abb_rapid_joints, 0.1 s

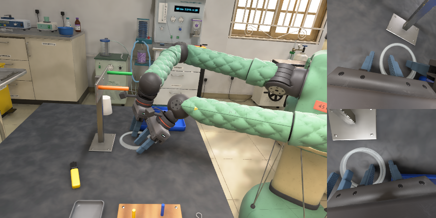R joints -46 99 43 106 80 -78 64, 695 -663 14, 22 -18 -96, -64 -77 0, 40. L joints 92 -20 -94 62 66 -54 54, 768 -574 18, 45 -48 -76, -64 -76 10, 40. Torso joints 449. Camera 1313 -137 492, -77 -49 -42, -56 82 7
T_ROB_R: MoveAbsJ [-45.8,99.0,43.5,106.1,79.8,-78.0,64.3], vmax, fine, tool0;
T_ROB_R: g_MoveTo 40.0;
T_ROB_L: MoveAbsJ [91.9,-20.2,-94.4,62.2,65.9,-54.2,54.3], vmax, fine, tool0;
T_ROB_L: g_MoveTo 40.2;
Set_torso [449.1];

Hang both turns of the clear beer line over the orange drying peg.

T_ROB_R: MoveAbsJ [-45.8,99.2,43.4,105.7,80.6,-78.2,64.0], vmax, fine, tool0;
T_ROB_R: g_MoveTo 0.0;
T_ROB_L: MoveAbsJ [91.8,-20.4,-94.2,61.7,66.7,-54.7,53.6], vmax, fine, tool0;
T_ROB_L: g_MoveTo 0.2;
